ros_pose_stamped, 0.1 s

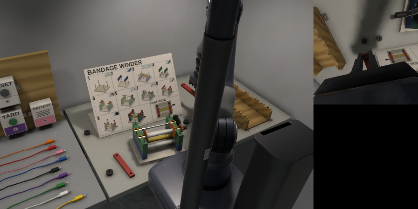R 432 -227 129, 1 0 -100, -8 100 0, 19. Base. Camera -409 462 851, 71 -39 -59, -46 -89 4
pose: {position: {x: 0.4318, y: -0.2270, z: 0.1291}, orientation: {x: -0.041, y: 0.999, z: -0.001, w: 0.004}}
gripper: {position: 0.0188}
base: {forward: 0.0000, left: 0.0000, turn_left: 0.000}

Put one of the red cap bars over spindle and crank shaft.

pose: {position: {x: 0.4012, y: -0.2076, z: 0.1486}, orientation: {x: -0.151, y: 0.989, z: 0.000, w: 0.000}}
gripper: {position: 0.0006}
base: {forward: -0.0001, left: -0.0001, turn_left: 0.000}
